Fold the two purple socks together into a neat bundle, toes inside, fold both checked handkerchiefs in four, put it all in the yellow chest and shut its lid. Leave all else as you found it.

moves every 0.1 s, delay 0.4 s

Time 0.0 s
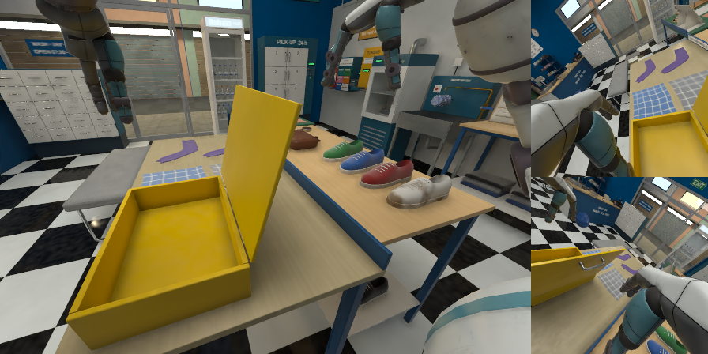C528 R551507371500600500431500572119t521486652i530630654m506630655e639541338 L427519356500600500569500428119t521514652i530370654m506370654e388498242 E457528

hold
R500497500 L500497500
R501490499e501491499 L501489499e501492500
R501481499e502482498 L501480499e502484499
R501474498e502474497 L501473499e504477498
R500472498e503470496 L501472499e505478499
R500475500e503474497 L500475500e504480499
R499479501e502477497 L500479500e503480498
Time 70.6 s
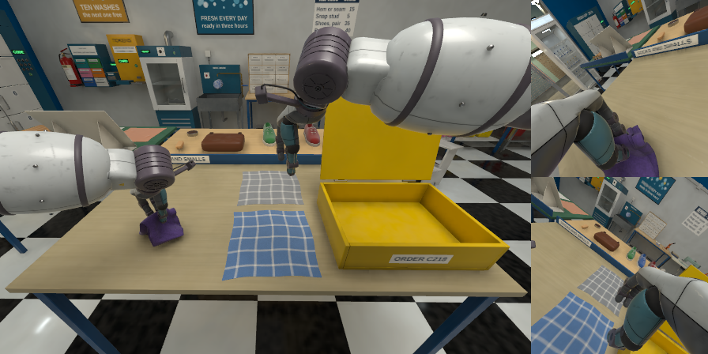C531 R518563371500600500490500600056t522519654i534596655m509596655e628520305 L412610375496600503585505447008t521469653i533442653m508440654e356530284 E500532

L477491512503505504500
L484494509503504504500
L492497505
hold
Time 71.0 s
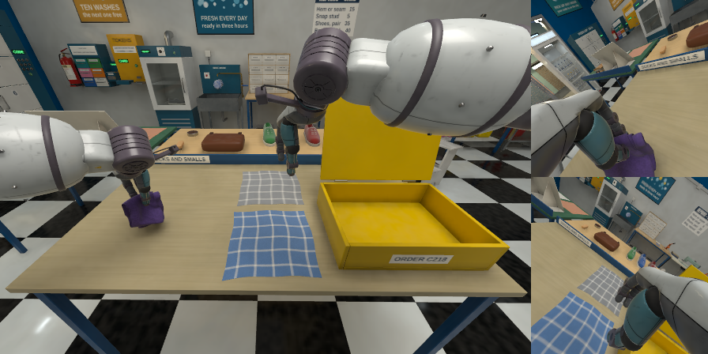C531 R518563371500600500490500600056t522519654i534596655m509596655e629520305 L399599382490599508580512441008t521469653i533442654m508439654e352526277 E500532

hold
hold
hold
hold
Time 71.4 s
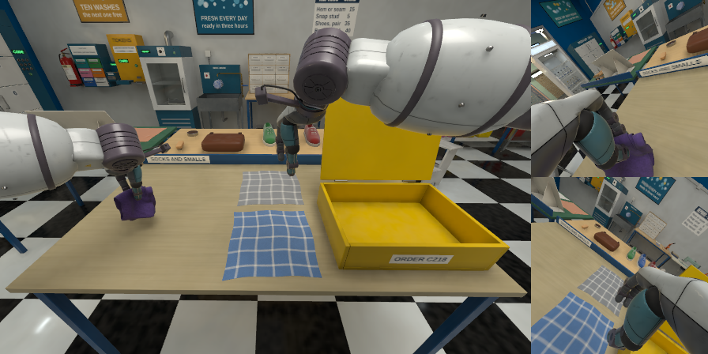C531 R518563371500600500490500600056t522519654i534596655m509596655e629520305 L394597385487599510577517438008t521469653i533442654m508439654e350526274 E500532

hold
hold
hold
hold
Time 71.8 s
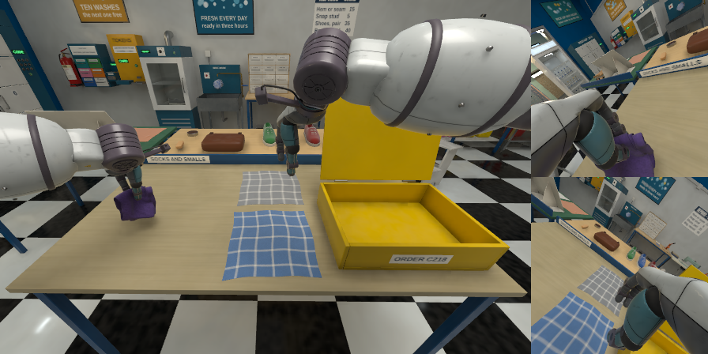C531 R518563371500600500490500600056t522519654i534596655m509596655e629520305 L394597385487599511577517438008t521469653i533442654m508439654e350526274 E500532

hold
hold
hold
hold
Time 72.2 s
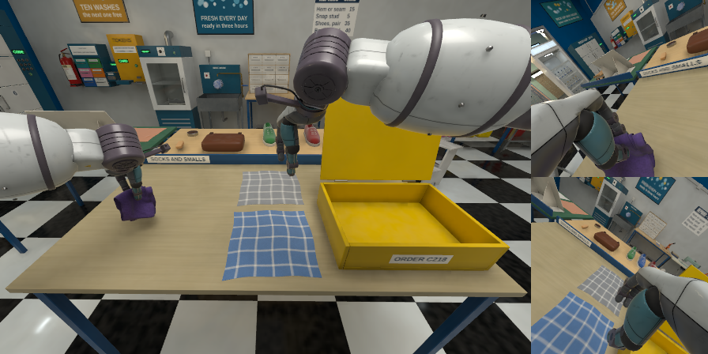C531 R518563371500600500490500600056t522519654i534596655m509596655e629520305 L394597385487599511577517438008t521469653i533442654m508439654e350526274 E500532

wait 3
L507507494501501501500
L514513488502501502500
L520520483502500503500
L523522481502500503500
L525525479502500503500e507503511
L526524479502500502500
L526524479502500503500
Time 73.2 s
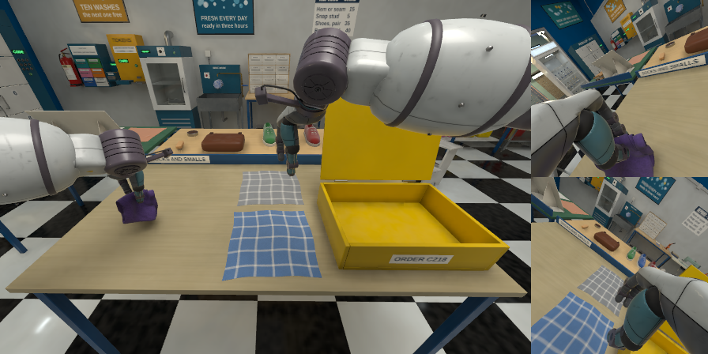C531 R518563371500600500490500600056t522519654i534596655m509596655e629520305 L396600382486598512576519438008t521469653i533442654m508439655e350527275 E500532

L526523479502500503500
L524523481
L520521483
L516517487
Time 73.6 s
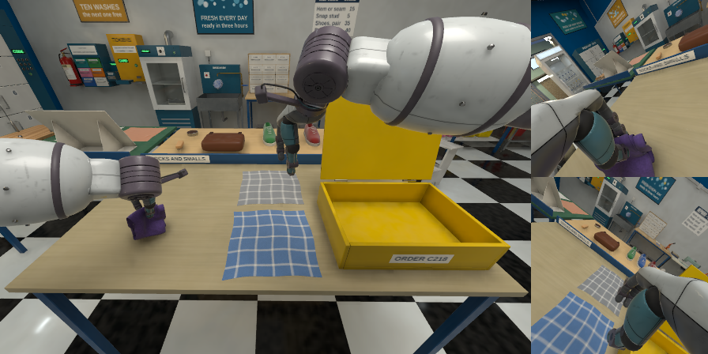C531 R518563371500600500490500600056t522519654i534596655m509596655e629519305 L406608374482597516575524439008t521469653i533441654m508439655e352529278 E500532

L511512490t502474493
L506506495t501483496i501495501m501499497
Lt500502499i503476503m502480501
Lt500515500i501467502m501468501
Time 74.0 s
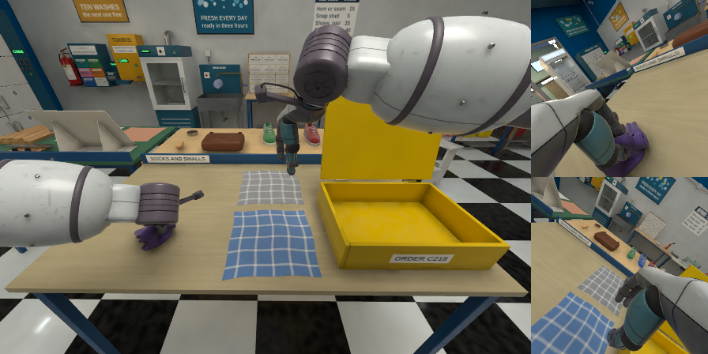C531 R518562371500600500490500600056t522519654i534596655m509596655e628519305 L416617366479596518575527439008t521469653i533441654m508439655e356532285 E500532

Lt500519500i499466498m499473500
Li498479498m499479499
Lt500505500
Lt500501500i500498500m500495500
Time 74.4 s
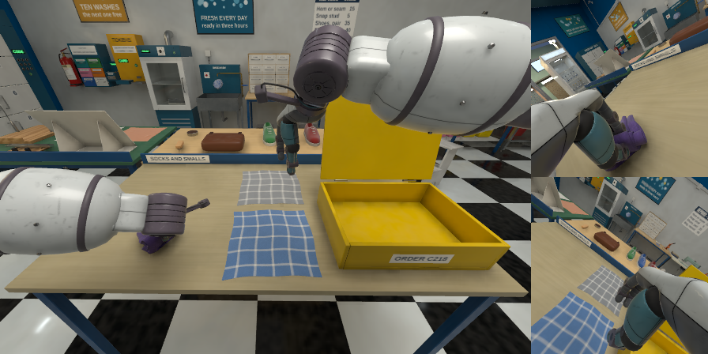C531 R518562371500600500490500600056t522519654i534596655m509596655e629519305 L419621364479596517575527439014t521467653i534433656m509432654e358534287 E500532

Lt500499500
hold
hold
hold
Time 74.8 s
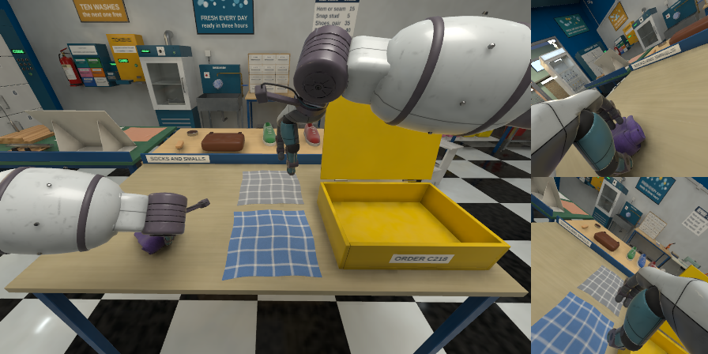C531 R518562371500600500490500600056t522519654i534596655m509596655e629519305 L419621364479596517575527439064t521485653i533400655m509400654e358534287 E500532

hold
R501503507t500497500i500504500m500503500 L502489498
R502506514t500496500m500504500 L505477496
R503510520e497504504 L507464497e499482495
R503511524e496504504 L509458501e502478499
R504513529500501501500i500501500e494506506 L516461514499502500500
R505515533 L525473527498504500500
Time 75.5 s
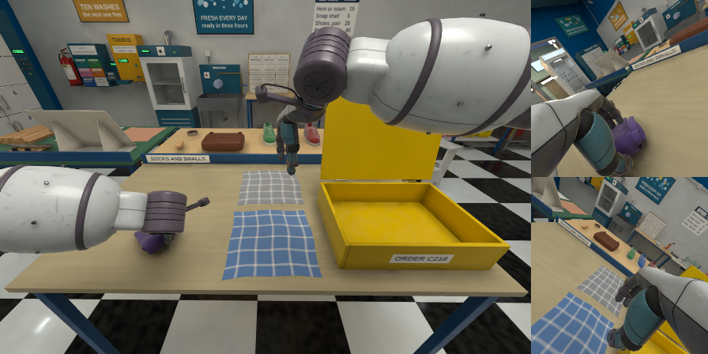C531 R518563373500600500490500600059t521518654i534598655m509598655e629520305 L419618363479596517575527439064t521484653i534400655m509399655e358533286 E500532

R506517536 L530486539497508499500
R506517536 L532496544497512498500
R505516535e491508508 L531501544497514498500
R504515534 L531502543497514498500
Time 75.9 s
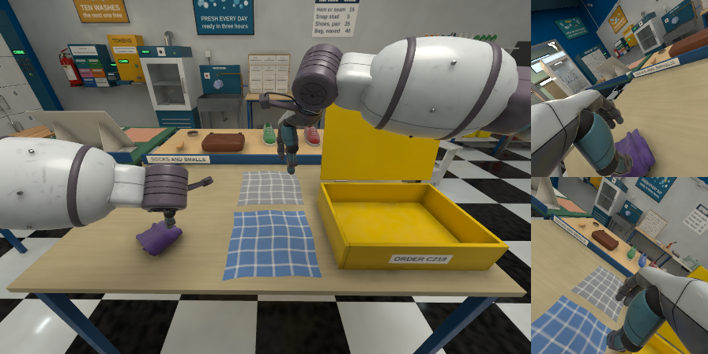C531 R519568384500600500491500600064t521516654i534600655m509600655e627522308 L425603367480596517573527438064t521484653i534400655m509399655e359526287 E500532

R504514534502501500500 L531501543497514498500
R505516534 L532502543497514498500
R505516535e487509509 L532503544497514497500e524501519
R505516536e486507510 L532503545497514497500e525500519
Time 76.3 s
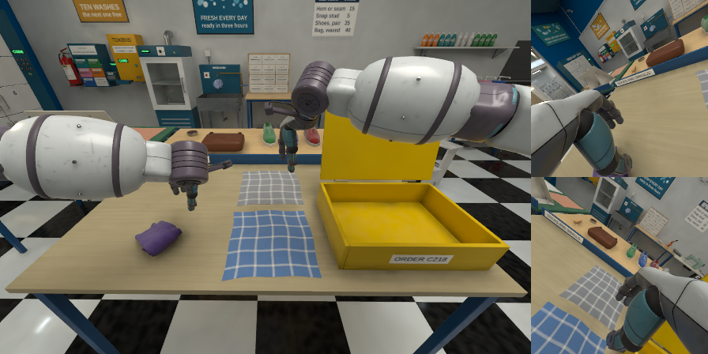C531 R522576398500600499491501600064t521516654i534600655m509600655e623527311 L438601384484598515563522425064t521484653i534400655m509399655e368524296 E500532

R504516535 L531502544498514497500
R505515534501501500500 L531501544498514497500
R505516534 L531502544497514498500
R505515535e482508510 L532503545497514498500
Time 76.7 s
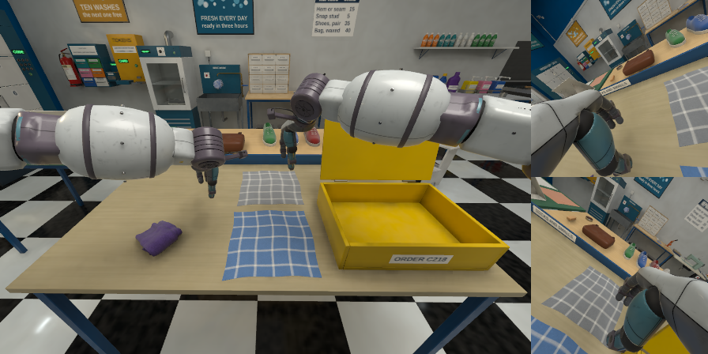C531 R524583414500600500492500600064t521516654i534600655m509600655e616531316 L453602405490599511545514412064t521484653i534400655m509399655e381524307 E500532

R504515534 L532505545498513497500
R504514533 L530508543498513497500
R504513529 L527513539498514497500
R503511524501501500500 L524518534498514498500
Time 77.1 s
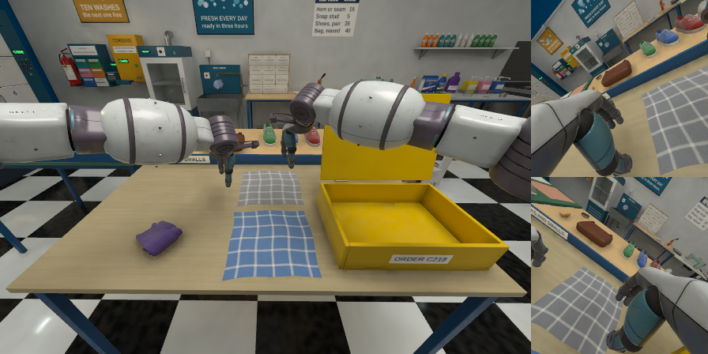C531 R525589427500600499493501600064t521516654i534600655m509600655e611535319 L464603421493600507530509405064t521484653i534400655m509399655e391526314 E500532

R503508519 L517520526497513498500
R501506515 L512517518498513498500
R501503508 L504510510499508498500
hold
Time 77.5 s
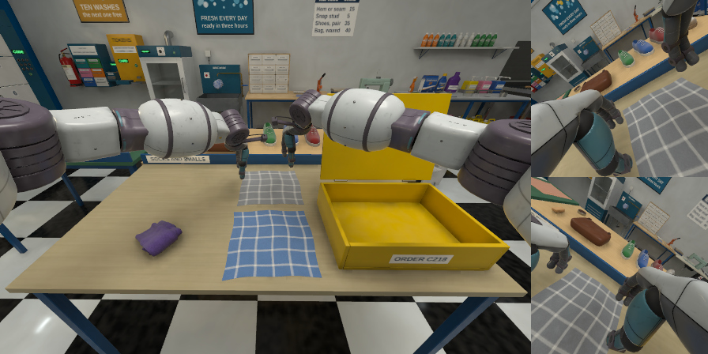C531 R527595440500600499493501600064t521516654i534600655m509600655e602539323 L477606438498600503511503401064t521484653i534400655m509399655e406531322 E500532

hold
L500501499501500500500
L500501500
hold
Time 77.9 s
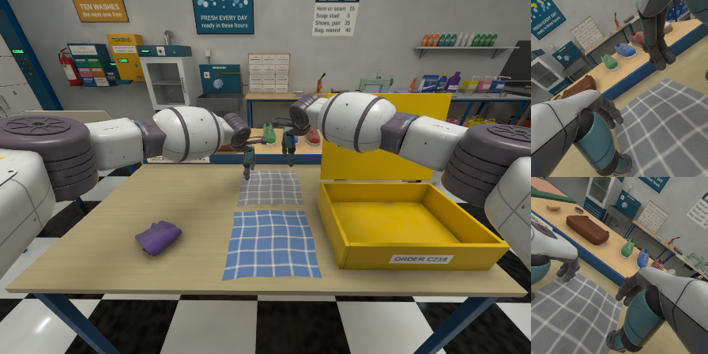C531 R528597445500600500493500600064t521516654i534600655m509600655e597541325 L481612444500600499496499400064t521484653i534400655m509399655e414539325 E500532

hold
R500500500
R501500500 L499500500
hold
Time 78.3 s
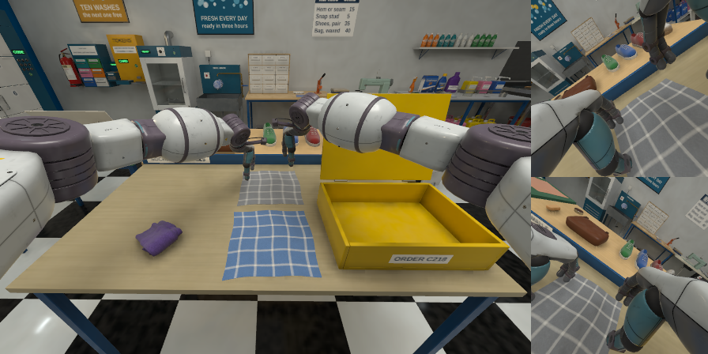C531 R528597445500600500494500600064t521516654i534600655m509600655e597541325 L481612444500600500496500400064t521484653i534400655m509399655e414539326 E500532

hold
hold
R500508500e500500500 L501509500
R500516500 L501518499
R500523500 L502525499
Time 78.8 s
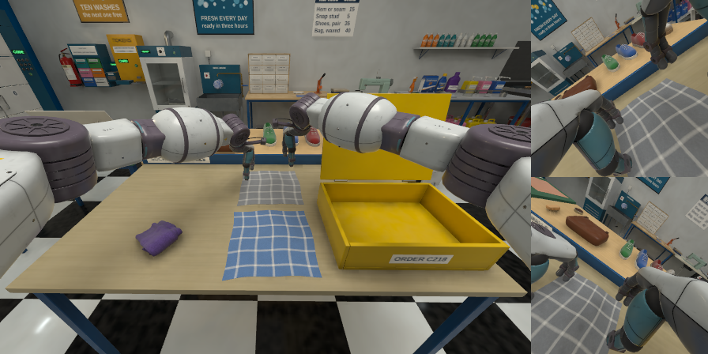C531 R528597445500600500494500600064t521516654i534600655m509600655e597541325 L481612445500600500496500400064t521484653i534400655m509399655e414539326 E500532

R501525500 L501526500
R501527500 L501525499
R501529500e500512500 L500521499
R500529499e499511500 L500514500e502505501
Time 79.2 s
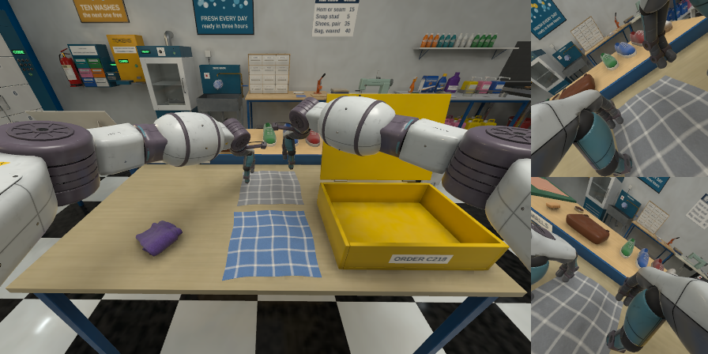C531 R528602445500600500493500600064t521516654i534600655m509600655e597543325 L481618444500600500497500400064t521484653i534400655m509399655e414542326 E500532

R500528499 L499511500
R500526500 L495505500
R501525500 L491505499
R500521500 L487505500
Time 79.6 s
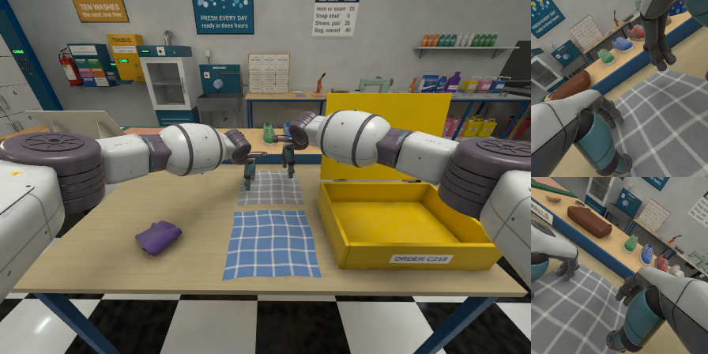C531 R528612445500600500494500600064t521516654i534600655m509600655e597547325 L481626444500600500496500400064t521484653i534400655m509399655e415545326 E500532

R500518501 L487505500
R500513501 L491505500
R500510501 Li500499499
hold
